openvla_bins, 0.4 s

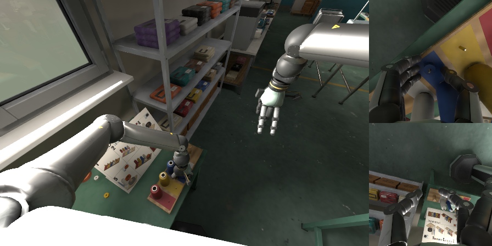R 335 -34 601, 1 64 77, -16 76 -63, 34, tips 0 -27 145, 23 103 129, 0 25 147, -23 102 130. L -13 316 806, 0 67 75, -94 26 -23, 42, tips 0 30 145, 23 -27 146, 0 -30 146, -23 -27 147. Base. Camera 1649, 0 -66 -75

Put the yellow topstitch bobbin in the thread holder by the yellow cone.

128 128 128 128 128 128 68 128 128 128 128 128 128 128 128 128 128 128 128 128 124 123 128 128 128 82 128 128 128 128 128 128 128 128 128 128 128 128 128 128 128
